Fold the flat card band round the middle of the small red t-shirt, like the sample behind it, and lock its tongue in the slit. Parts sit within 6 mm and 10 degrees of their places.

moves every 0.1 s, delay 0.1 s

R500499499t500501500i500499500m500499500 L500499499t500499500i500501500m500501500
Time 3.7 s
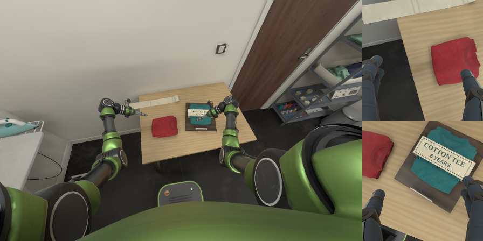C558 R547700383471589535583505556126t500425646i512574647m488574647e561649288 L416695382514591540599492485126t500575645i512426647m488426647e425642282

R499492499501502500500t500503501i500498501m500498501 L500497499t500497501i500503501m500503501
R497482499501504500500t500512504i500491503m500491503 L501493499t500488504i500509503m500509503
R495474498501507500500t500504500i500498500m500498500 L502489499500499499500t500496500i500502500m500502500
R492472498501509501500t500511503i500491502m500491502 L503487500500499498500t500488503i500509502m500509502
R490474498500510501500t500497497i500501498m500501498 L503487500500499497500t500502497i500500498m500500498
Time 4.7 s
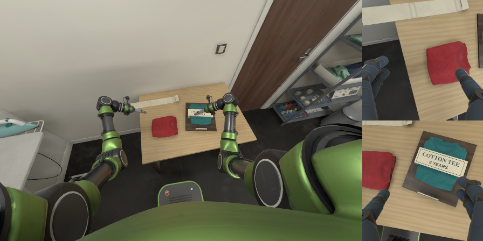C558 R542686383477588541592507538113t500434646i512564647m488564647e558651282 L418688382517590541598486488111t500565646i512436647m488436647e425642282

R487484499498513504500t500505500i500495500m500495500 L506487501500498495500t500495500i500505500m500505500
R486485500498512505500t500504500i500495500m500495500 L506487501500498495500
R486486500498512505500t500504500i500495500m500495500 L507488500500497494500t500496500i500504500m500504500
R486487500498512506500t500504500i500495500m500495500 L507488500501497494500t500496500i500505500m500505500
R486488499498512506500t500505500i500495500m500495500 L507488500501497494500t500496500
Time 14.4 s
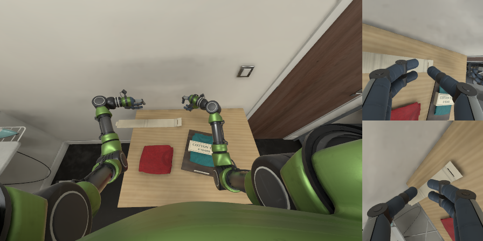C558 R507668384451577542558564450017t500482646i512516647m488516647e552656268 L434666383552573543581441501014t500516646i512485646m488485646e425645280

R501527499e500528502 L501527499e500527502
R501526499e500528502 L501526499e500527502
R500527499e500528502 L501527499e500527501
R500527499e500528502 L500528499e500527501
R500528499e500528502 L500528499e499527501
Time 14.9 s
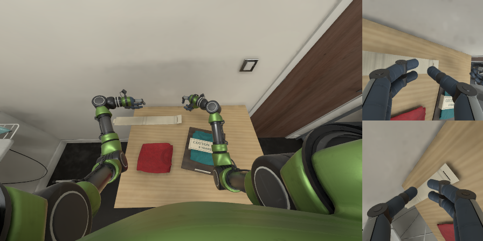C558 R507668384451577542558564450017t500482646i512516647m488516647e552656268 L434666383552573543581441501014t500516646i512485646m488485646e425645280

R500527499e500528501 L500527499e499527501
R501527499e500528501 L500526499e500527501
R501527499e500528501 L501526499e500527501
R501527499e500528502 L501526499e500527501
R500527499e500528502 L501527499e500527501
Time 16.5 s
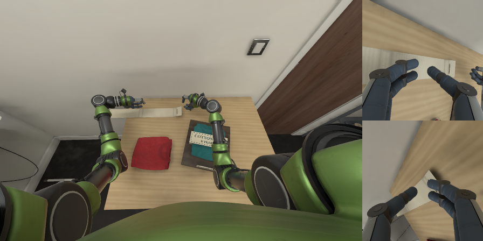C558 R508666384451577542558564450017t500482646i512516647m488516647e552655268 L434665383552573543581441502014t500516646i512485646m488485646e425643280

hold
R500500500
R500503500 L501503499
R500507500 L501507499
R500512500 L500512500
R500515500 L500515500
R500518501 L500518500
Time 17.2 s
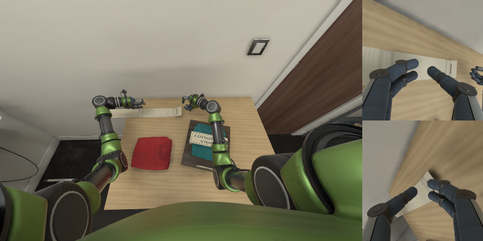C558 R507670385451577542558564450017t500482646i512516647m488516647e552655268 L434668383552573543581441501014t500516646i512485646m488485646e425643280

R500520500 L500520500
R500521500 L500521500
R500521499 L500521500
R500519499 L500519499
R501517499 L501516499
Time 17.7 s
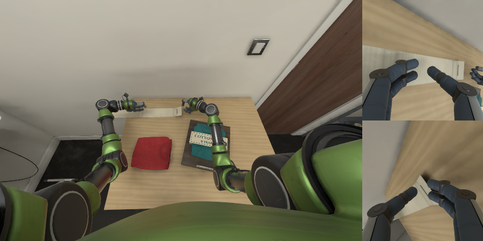C558 R507677385451577542558564450017t500482646i512516647m488516647e552655267 L434676383553573543581441501014t500516646i512485646m488485646e425643280

R501511499 L501511499
R501506499
hold
hold
hold
R498504499 L500507499
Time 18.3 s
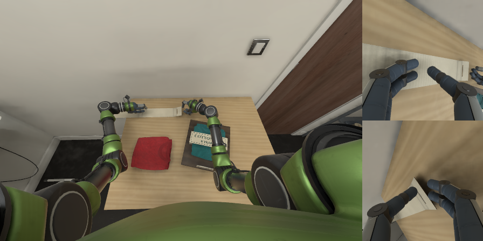C558 R507681385451577542558564450017t500482646i512516647m488516647e552655267 L434679383552573543581441501014t500516646i512485646m488485646e425643280

R496508499 L500514499500499500500
R494510499 L500517499
R493510499 L500515499
R491506500 L501510499
R488503499
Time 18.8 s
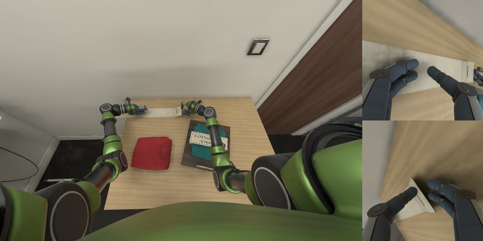C558 R505684385451577542558564450017t500482646i512516647m488516647e552655267 L434684383552573543581441502014t500516646i512485646m488485646e425643280

R485501499
R485500498500499500500
R487499499502498500500 Lm500498501
R489498498504495499500
R492498498507491497500 Lm500497501
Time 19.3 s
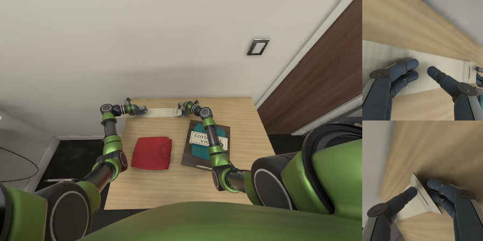C558 R499685385451576542559565452017t500482646i512516647m488516647e551655268 L434685384552573544581441502014t500516646i512485646m488486646e425643280

R496497497509487496500
R499497497511484495500 Lm500496501
R500497496512483495500 Lm500496502
R500497496513482494500
R500497496514482494500 Lm500495502
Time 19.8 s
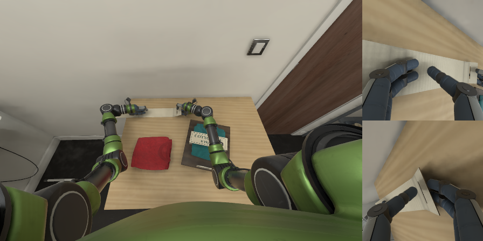C558 R498684384447574543571565475017t500482646i512516647m488516647e551655270 L434685384552574544581441502014t500516646i512485646m488486646e425643280

R501497496514482494500
R501497496513483494500
R501497497509487496500
Lm500494502
hold
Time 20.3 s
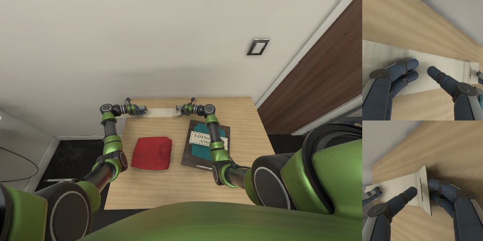C558 R498683383444571543578562501017t500482646i512516647m488516647e551654273 L434685384552574544581441502014t500516646i512485646m488486646e425643280

Rt500504500i500494499m500494499
Rt500505500 Lm500493502
Rt500505500i500494500m500494500
Rt500505500i500495500m500495500
Rt500505500i500495500m500495500 Lm500493502
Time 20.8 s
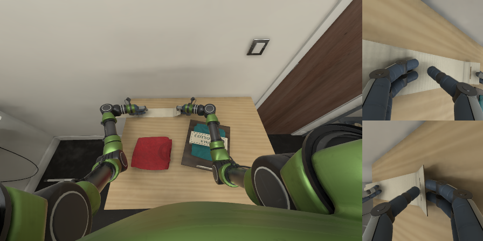C558 R498683383443571542578562502006t500487646i512511647m488511647e551654273 L434685384552574544581441502014t500516646i512485646m488486646e425643280

Rt500505500i500494500m500494500
Rt500505500i500495500 Lm500493502
Rt500506497i500494497m500496498 L500501499m500492502
Rt500513493i500489494m500491495
Rt500518489i500485491m500487492
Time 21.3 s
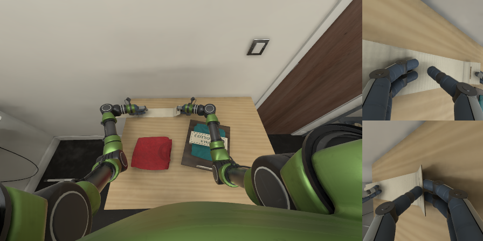C558 R498683383443571542578562502000t500492646i512508647m488506647e551654273 L434685384552573544581441502014t500516646i512485646m488485646e425643280

Rt500517490m500488493
Rt500517491i500484493m500487494
Lm500491503
R499498499500500496500
R497496499501500489500
R494494499501500483500
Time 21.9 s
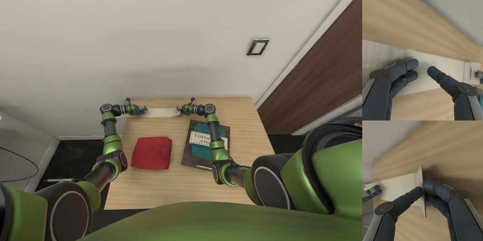C558 R498683383445572542580560501000t500493644i512507647m488505646e551654273 L434685384552573544581441502014t500516646i512485646m488485646e425643280

R491492499501500478500 Lm500491502
R490492499501500476500
R489493499500500475500 Lm500490502
R489494499500500475500
R489496499500500475500
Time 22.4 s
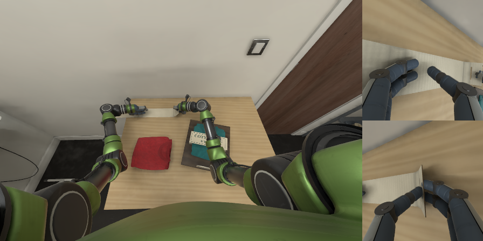C558 R495681383466583543593537502000t500493644i512507647m488505646e548653275 L434685384552573544581441502014t500516646i512485646m488485646e425643280

R489497499501500475500 Lm500491503
R489498499501500475500
R489499499501500475500
R489500499500500475500
R489501499500500475500
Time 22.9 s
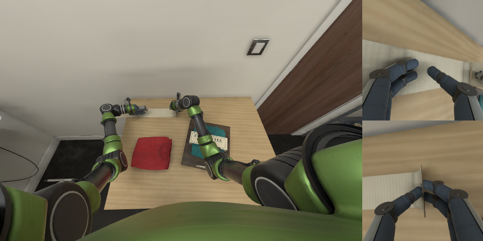C558 R492680383496590544600503502000t500493644i512507647m488505646e542651281 L434685384552573544581441502015t500516646i512485646m488485646e425643281

R489502499500500475500
R489503499500499475500
R489503499501499475500
R490503499501499476500
R490504499501500476500
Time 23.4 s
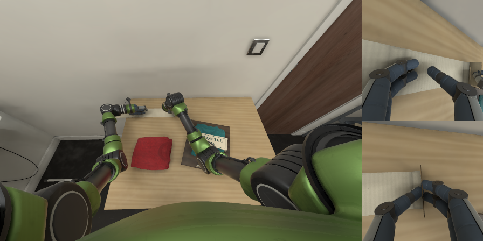C558 R489680383530584544594465502000t500493644i512506646m488506646e531647287 L434685384552573544581441502015t500516646i512485646m488485646e425643280

R490506499500500475500
R490506499500500475500
R491507499500500475500
R492507499500500475500i500486493m500485493
R493507499500499476500
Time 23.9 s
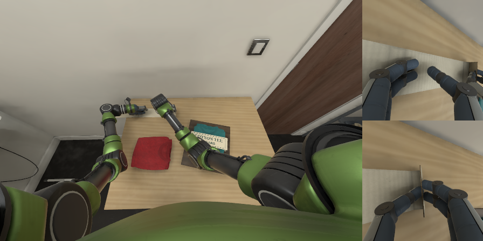C558 R486682383557569545576435501000t500493644i512506646m488506646e520641292 L434685384552573544581441502015t500516646i512485646m488485647e425643280

R494507499500499477500
R495506499500499481500
R496504499500499487500 Lm500491503
R496500499500500493500
R495496498
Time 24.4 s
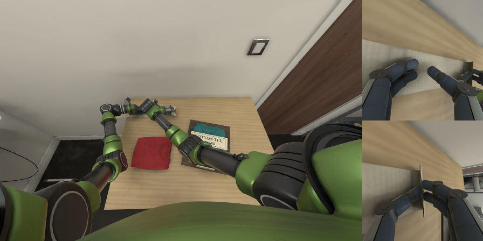C558 R484684383573551545557418501000t500493645i512506646m488506646e513636295 L434685384552573544581441502015t500516646i512485646m488485647e425643280

R492493499500500499500
R490493498500499499500
R488494499
R487496499500500499500
R487498499500500499500
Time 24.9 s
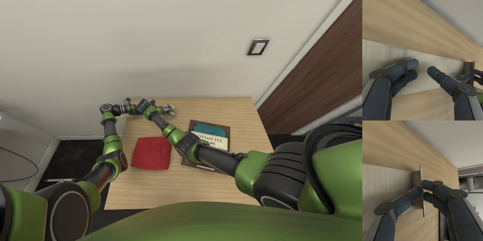C558 R481682382575548546554416501000t500493645i512506646m488506646e510633296 L434685384552573544581441502015t500516646i512485646m488485647e425643280

R489500499500500498500
R492500499
R495501499
R498500499500500502500
R502497499500500507500
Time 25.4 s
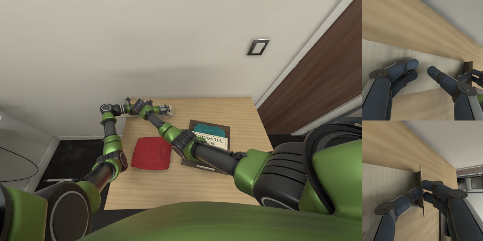C558 R477681382576546545552414501000t500493645i512506646m488505646e506629298 L434685384552573544581441502014t500516646i512485646m488485647e425643280

R506494499500500512500
R510492500500500516500
R513492500499500518500 Lm500490502
R516493500499500520500
R516494500500500520500
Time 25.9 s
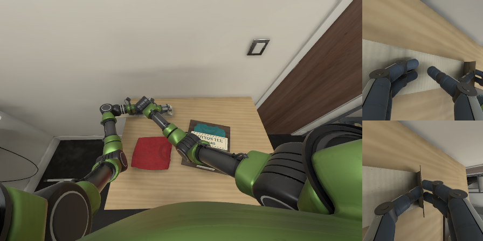C558 R479680382568558545564424501000t500493645i512506646m488505646e512635295 L434685384552573544581441502015t500516646i512485646m488485647e425643280

R516495499500500519500
R515497499500500517500 Lm500490503
R514498500500500516500
R513500500500500514500
R512501500500500512500
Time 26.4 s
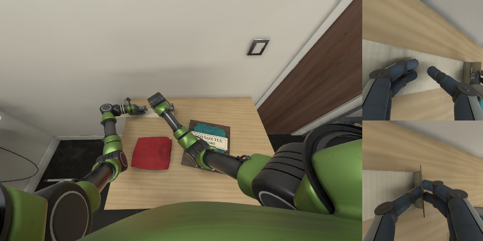C558 R484679382551574545582443502000t500493645i512506646m488505646e523643291 L434685384552573544581441502015t500516646i512485646m488484646e425643280

R509502500500500509500
R506501500 Lm500491503
hold
R501500499
hold
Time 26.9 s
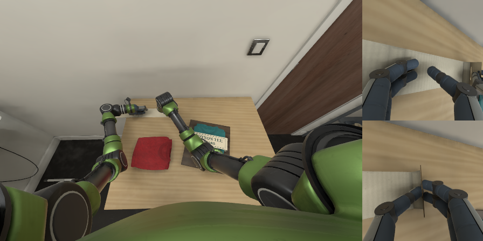C558 R487679383542579545588453502000t500493645i512506646m488505646e528645289 L434685384552573544581441502015t500516646i512485646m488484647e425643280

hold
hold
L501497499
L501493499
L501487499
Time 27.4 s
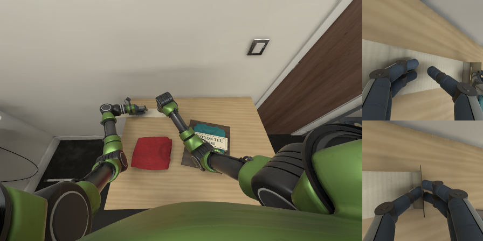C558 R487680383542579545588453502000t500493645i512506646m488505646e528645289 L434684384552574543581441502015t500516646i512485646m488483647e425643280

L502482498t500503500i500497500m500491501
L504479494500501502500m500498499
L506478489500502505500t500504500i500496500m500503498
L510481481500503508500t500504500i500496500m500504498
L513485475500503511500t500504500i500496500m500501498
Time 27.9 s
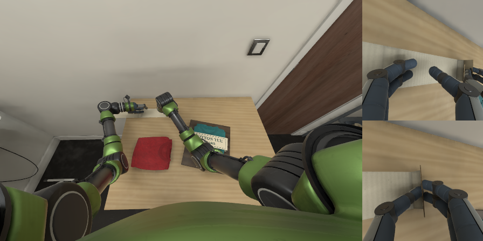C558 R487680382542579545588453502000t500493645i512506646m488505646e528645288 L435677381549576543583445501024t500521646i512481646m488478648e427645277

L517489469501504513500t500504500i500495500m500498499
L518492466501504515500t500503500
L519494464501504516500t500505500i500495500m500496500
Rt500516492 L520496462501503517500
L520498461502503517500t500505500i500495500m500495500
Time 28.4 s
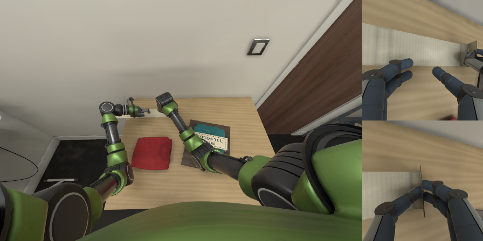C558 R487680382542579545588453502000t500493645i512506646m488505646e528645288 L441674368535584542593463496035t500527646i512474647m488475647e434651265

L521500460502503517500
L521501460503502517500t500505500i500494500m500494500
L521502460503502516500i500496500m500496500
L520503461504501516500t500506500i500494500m500494500
L520504461504501516500t500503500i500497500m500497500
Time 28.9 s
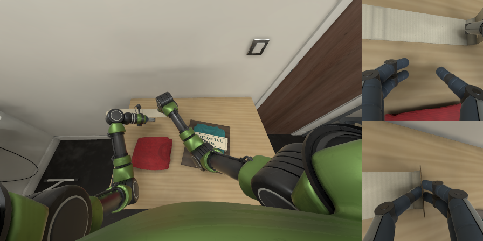C558 R487680382542579545588453502000t500493645i512506646m488505646e528645289 L448675354518588544598484493047t500532646i512469647m488469647e440655253

L519506463505501515500t500506500i500494500m500494500
L518507465504501513500t500504500i500496500m500496500
L515508471504501511500t500509500i500491500m500491500
L511508477503500508500i500493500m500493500
L507506486502500505500t500505500
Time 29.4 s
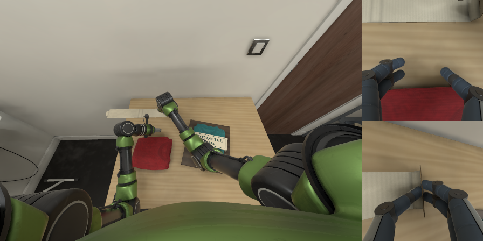C558 R487680383542579545588453502000t500493645i512506646m488505646e528645289 L455678340501587549600504491066t500543646i512459647m488459647e444656232

hold
hold
hold
hold
R501499496 L501507499500500501500
R502499491500499501500 L501513499
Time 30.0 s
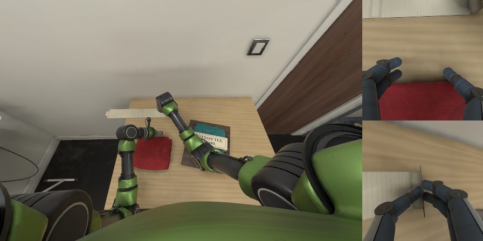C558 R487680383542579545588453502000t500493645i512506646m488505646e528645289 L456679338499587550599506491070t500544646i512457647m488457647e445656230

R502499486 L501519499
R502499482 L500519499
R502500479500499500500 L500516498
R502500477 L500512496
R503500474500499499500 L500507492
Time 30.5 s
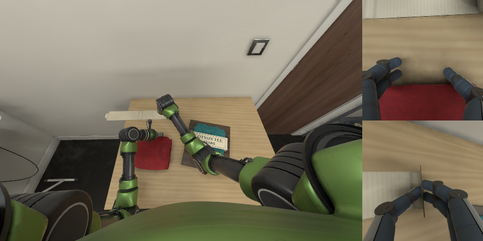C558 R487679378540580545589454503000t500493645i512506646m488505646e529647285 L456685338498587550599507491070t500544646i512457647m488457647e445656228

R503500472500498500500 L499503487500498500500
R503500469 L498500480500497500500
R503499467500498500500 L497499473500495500500
R503499465 L496499466500494500500
R503499464500498500500 L496500462500493500500
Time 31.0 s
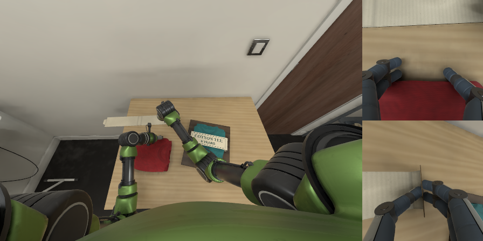C558 R488680367539579546588454505000t500493645i512506646m488505646e533651277 L455687333497587550600507494070t500544646i512457647m488457647e445655222

R503500464 L495500459500492500500
R503500464500498500500 L495500458500492500500
R504500463 L494500458500492501500
R504500463499498500500 L494499459500492501500
R504499463500498500500 L494499460500492500500
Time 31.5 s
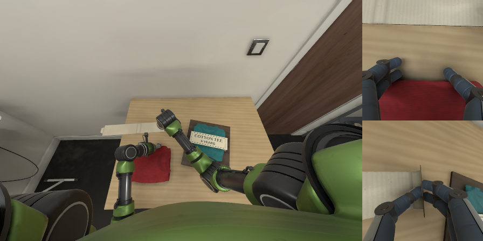C558 R489680353538579547588453507000t500493645i512506646m488505646e539654268 L453687317492587549600507504070t500544646i512457647m488457647e447651204

R503499464500498500500 L495499461500492500500
R503500465 L495500464500493500500
R503500465500498500500 L496500468500494500500
R503500467 L496500474500495500500
R503500469 L497499480500496500500
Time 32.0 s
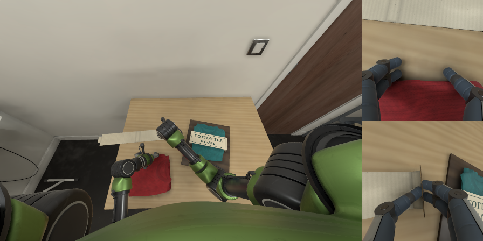C558 R490679339537579548588453509000t500493645i512506646m488505646e545656260 L450687302487587548599507515070t500544646i512457647m488457647e449643188

R502500471499499500500 L498498489500497501500
R502500473 L498496499
R502500476500498500500 L497490506
R502500479 L496483511
R502500482 L495475516
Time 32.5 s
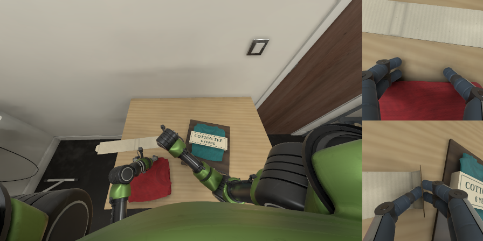C558 R490680326536580549588453511000t500493645i512506646m488505646e552656254 L449685299484587547598507519070t500544646i512457647m488457647e450640184

R501499485 L495472518
R501500490 L496478515
hold
hold
hold
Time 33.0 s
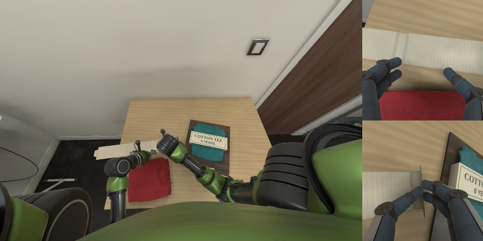C558 R491680322536579549588453511000t500493645i512506646m488505646e554656252 L447677304484587547598508519070t500544646i512457647m488457647e450645191

hold
Rt500512495i500489495m500489495
Rt500504498i500496498m500496498
Rt500499500i500501500m500501500
Rt500498500i500502500m500502500
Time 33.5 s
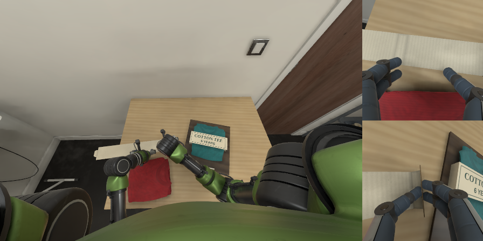C558 R491680322536579549588453511000t500491645i512507647m488507646e554656252 L447677305484587547598508519070t500544646i512457647m488457647e450645191

Rt500497500i500503500m500503500
Rt500496500i500504500m500504500
Rt500492500i500509500m500509500
Rt500494500
Rt500496500
hold
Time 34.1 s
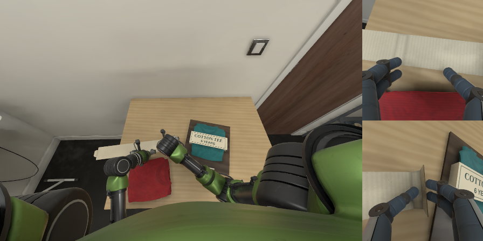C558 R491680322536579549588453511015t500483645i512516647m488515646e554656252 L447677305484587547598508519070t500544646i512457647m488457647e450645191

hold
Rt500499500
hold
R500497498
R499495497
R496490494
R494486491
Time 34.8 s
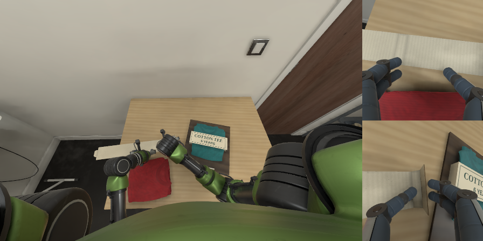C558 R490679321536579549588454512018t500482645i512517647m488516646e554656252 L447677305484587547598508519070t500544646i512457647m488457647e450645191

R492482488
R492478489t500497500i500503500m500503500
R496471499498502503500
R502465511496505506500t500496500i500504500m500505500
R511466523493509509500t500497500i500504500m500504500
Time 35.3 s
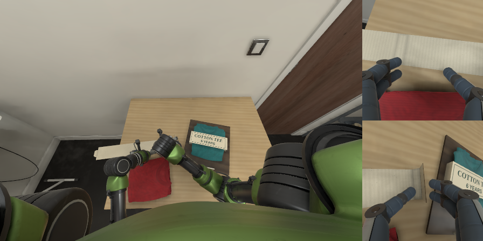C558 R488670318535580548589455511023t500479645i512519647m488519646e551656254 L447677305484587547598508519070t500544646i512457647m488457647e450645191

R520472530491511511500t500496500i500504500m500505500
R528479533489513513500t500496500i500504500m500505500 L503500501498500498500
R534484533489514514500t500496500i500504500 L505500502495501497500
R540487532489514514500t500495500i500505500m500505500 L509501504493502495500
R543488531490514515500i500504500 L512501507493503495500
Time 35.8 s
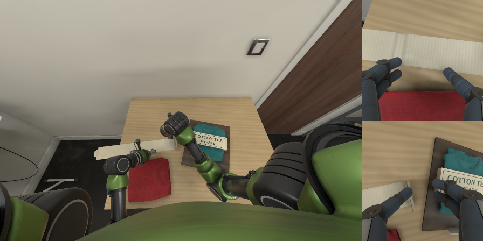C558 R497661330527591531596471501034t500474645i512525647m488525646e545656261 L448677305486588545598506518070t500544646i512457647m488457647e450645193

R547488529491514515500t500495500i500505500m500505500 L515500510493503494500
R550488526492514516500i500504500m500504500 L518500512493504493500
R553488523493514517500t500495500i500505500m500505500 L520499514493504492500
R556488520494514517500i500504500 L522498515493505492500
R558488516496514517500t500495500i500506500m500505500 L523496516493505492500
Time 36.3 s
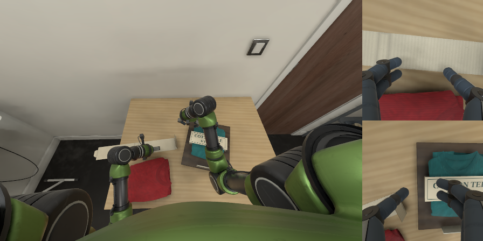C558 R518656341507599515598495483049t500466645i512532647m488532646e549655267 L455677310498593536599498512070t500544646i512457647m488457647e447651206

R560487513497513517500i500504500 L524495516494506492500
R561487508498513518500t500494500i500506500m500506500 L525494517494506492500
R561486504499513518500t500496500i500503500m500504500 L526493517494507492500
R561487499501514518500t500494500i500506500m500506500 L526491517494507492500
R561488495502514517500t500496500i500504500m500504500 L527490517494507492500
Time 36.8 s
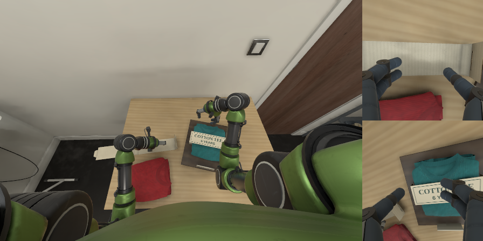C558 R541651345484598512592519465062t500460645i512539647m488539646e555655267 L466675317511596527599488504070t500544646i512457647m488457647e444655220

R559489491503513517500t500496500i500504500m500504500 L527488516494507493500
R555491488504512516500t500498500 L528487515494508493500
R547498487504511514500 L528486514494508493500
R538505487504509511500 L528485514494508493500
R524507490 L528484513494509493500
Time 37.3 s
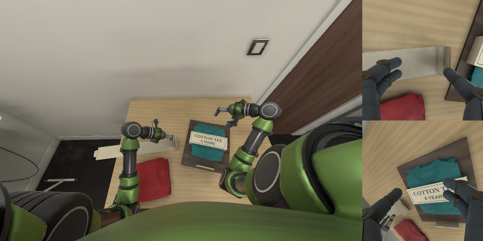C558 R560648342467592520579539453069t500456645i512542647m488542646e559656263 L476671322521596518598479496070t500544646i512457647m488457647e444656233

R512505494501503503500 L528483513494509494500
L528481511495509494500
R501500499500501500500 L528480511495509494500
L528480509495509494500
L528479508494509495500
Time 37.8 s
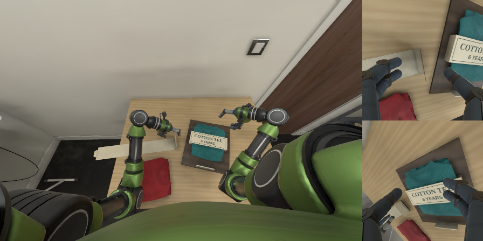C558 R565650340464590523576543450069t500456645i512542647m488542646e558656260 L488664327531595507595470486070t500544646i512457647m488457647e445656248

L527479507494509495500
L526478506495509495500
L525479505495509495500
L524479505495508496500
L522481503495508496500
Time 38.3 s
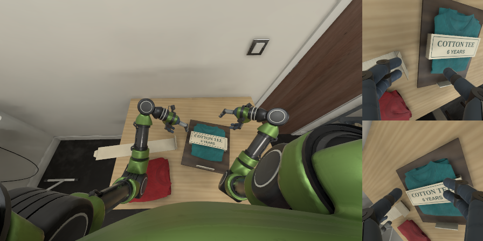C558 R565650340464590523576543450069t500456645i512542647m488542646e558656260 L500655330538593494590462477070t500544646i512457647m488457647e449652263

L520482502496507497500
L516487501497506497500
L512491501498504498500
L507495500
hold
